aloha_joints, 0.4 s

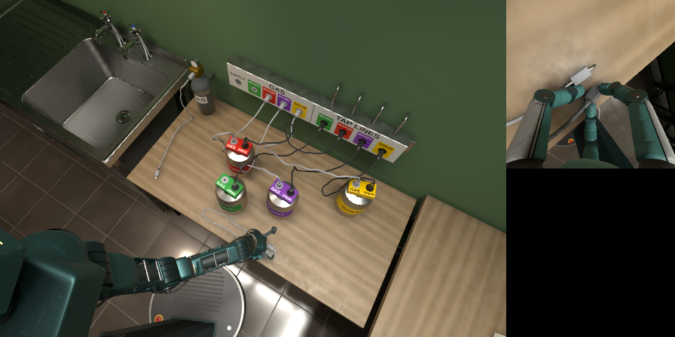R joints 61 5 67 25 -44 94, 250 -348 19, -18 -37 -91, -98 -1 20, 26, tips 0 -20 152, 21 12 153, -18 10 152. Torso joints 822. Base. Camera 69 -350 1293, 40 6 -91, 11 -99 -2
[1.071, 0.080, 1.169, 0.435, -0.772, 1.646, 0.18, 0.000, -0.020, 0.152, 0.021, 0.012, 0.153, -0.018, 0.010, 0.152, 0.822, 0.000, 0.000, 0.000]

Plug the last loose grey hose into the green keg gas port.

[1.026, 0.065, 1.141, 0.341, -0.666, 1.692, 0.15, 0.000, -0.017, 0.153, 0.021, 0.012, 0.152, -0.015, 0.008, 0.153, 0.822, 0.000, 0.000, -0.001]
